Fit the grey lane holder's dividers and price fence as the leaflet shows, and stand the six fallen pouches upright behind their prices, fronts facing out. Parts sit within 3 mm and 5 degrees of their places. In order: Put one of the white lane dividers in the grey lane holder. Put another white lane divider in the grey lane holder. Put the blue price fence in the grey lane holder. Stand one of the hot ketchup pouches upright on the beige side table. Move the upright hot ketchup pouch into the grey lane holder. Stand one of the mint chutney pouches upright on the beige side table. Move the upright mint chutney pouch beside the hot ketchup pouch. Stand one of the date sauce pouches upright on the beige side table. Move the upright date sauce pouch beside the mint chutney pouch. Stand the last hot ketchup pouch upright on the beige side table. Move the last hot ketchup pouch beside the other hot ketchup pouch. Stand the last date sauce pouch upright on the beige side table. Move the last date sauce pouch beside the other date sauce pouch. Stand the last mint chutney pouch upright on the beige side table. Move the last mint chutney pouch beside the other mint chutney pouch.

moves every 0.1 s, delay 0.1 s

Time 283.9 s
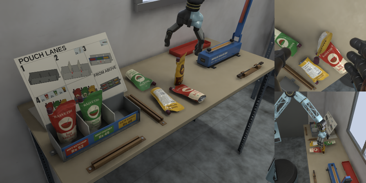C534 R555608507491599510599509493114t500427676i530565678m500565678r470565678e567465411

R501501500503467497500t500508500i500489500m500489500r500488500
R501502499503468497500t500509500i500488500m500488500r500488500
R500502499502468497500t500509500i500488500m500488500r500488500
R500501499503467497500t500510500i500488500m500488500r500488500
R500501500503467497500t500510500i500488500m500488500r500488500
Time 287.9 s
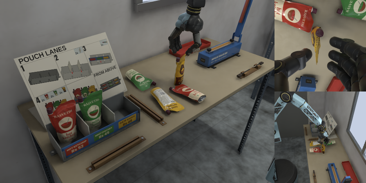C534 R555611506489599507418487555034t500470675i530527678m500528678r470528678e599461426

R500512500t500503499i500497499m500498499r500498499
R500518501t500501501i500498500m500498500r500498500
R500521502t500504501i500495500m500495500r500495500
R500519501
R500516500t500505500i500495500m500496500r500495500
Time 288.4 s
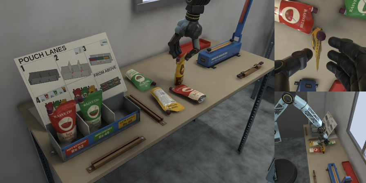C534 R555620506489599507418487555027t500473676i530523678m500524678r470524678e597465430

R500511499t500506500i500496500m500495500r500495500
Rt500502499i500499500m500499500r500499500
Rt500507498i500497499m500497499r500497499
Rt500502500i500499500m500499500r500498500
Rt500504500i500496500m500496500r500495500
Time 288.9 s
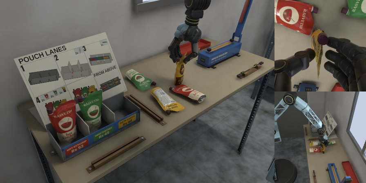C534 R555623506489599507418487555017t500480675i530519678m500520677r470520678e596467432

Rt500503501
Rt500504500i500496500m500496500r500495500
Rt500504500i500495500m500496500r500495500
Rt500504500m500496500r500495500
Rt500504500i500495500m500496500r500495500
